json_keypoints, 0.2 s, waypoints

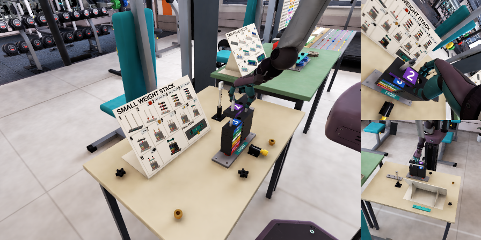R 453 58 232, 5 -9 -99, 99 15 4, 39, tips 14 20 124, 23 74 126, 7 74 126, -10 43 56, -22 41 51. Base. Camera 46 680 640, 66 -51 -56, -64 -77 -5
{"arm": {"points": [446.9, 69.4, 350.9, 423.8, 53.9, 230.5, 482.5, 62.9, 232.8], "thumb": [14.1, 19.8, 124.5], "index": [22.7, 74.0, 125.7], "middle": [6.6, 74.5, 125.6], "ring": [-10.0, 43.3, 55.6], "little": [-21.8, 41.3, 51.1]}, "base": [0.0, 0.0, 0.000]}

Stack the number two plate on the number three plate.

{"arm": {"points": [446.3, 69.3, 311.3, 430.5, 55.1, 191.1, 474.9, 62.0, 192.8], "thumb": [18.4, 61.1, 108.6], "index": [21.2, 50.4, 119.1], "middle": [5.6, 52.5, 117.6], "ring": [-10.3, 42.8, 55.6], "little": [-21.1, 40.5, 52.0]}, "base": [0.0, -0.2, 0.000]}
